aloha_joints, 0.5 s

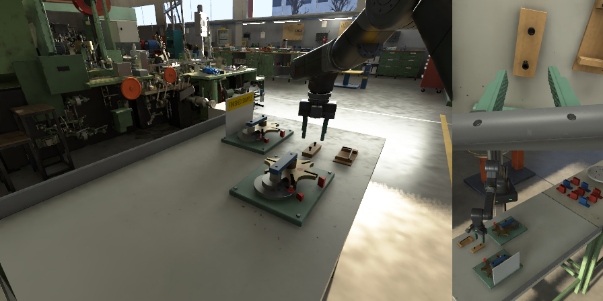R joints 19 63 43 -1 74 -148, 699 -292 74, 1 -3 -100, -77 -64 1, 50. Torso joints 476. Base. Camera 171 309 376, 81 -40 -43, -45 -89 -1
[0.327, 1.091, 0.744, -0.026, 1.289, -2.580, 0.45, 0.476, 0.000, 0.000, 0.000]

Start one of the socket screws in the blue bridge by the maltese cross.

[0.334, 1.113, 0.721, 0.003, 1.310, -2.631, 0.45, 0.476, 0.000, 0.000, 0.000]
